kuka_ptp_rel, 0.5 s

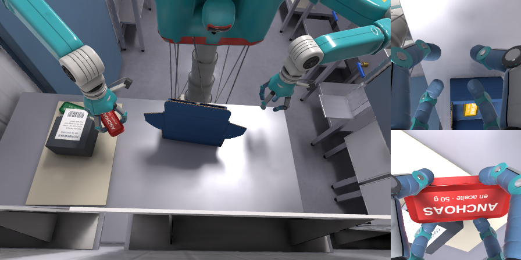R joints 91 79 -98 109 98 -67 58, 444 -354 1042, 7 2 -100, 97 -22 6, 61, tips 0 -37 122, 38 0 123, 0 37 122, -38 0 123. L joints 79 59 -76 123 -94 79 116, 385 175 1035, 7 -7 -99, 81 58 2, 44, tips 0 28 123, 29 0 123, 0 -29 123, -28 0 123. Torso joints 533. Base. Camera 790 -158 1649, -44 10 -89, 6 99 8

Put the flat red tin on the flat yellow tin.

R: PTP_REL {A1 2.16, A2 -6.10, A3 2.04, A4 20.65, A5 -6.38, A6 0.97, A7 8.52}
R: GRIP(46.8)
L: PTP_REL {A1 0.00, A2 0.08, A3 0.03, A4 -0.05, A5 0.08, A6 -0.01, A7 -0.13}
L: GRIP(43.9)
